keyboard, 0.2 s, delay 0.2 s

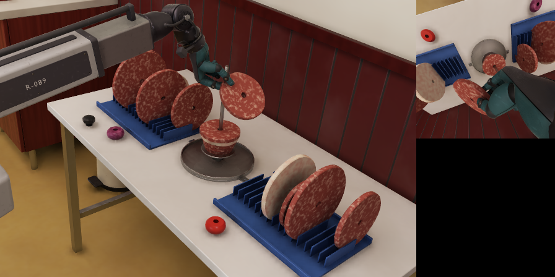R 97 564 1231, 91 38 -16, -28 86 42, 8, tips 18 36 121, 25 60 122, 5 58 122, -8 28 64, -17 31 56. Base. Camera 886, 4 52 86, 100 -7 0

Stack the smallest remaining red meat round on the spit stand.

> a13 r15 w24 k6 q2 l8 x8 thumb -1 0 0 middle 0 -1 -1
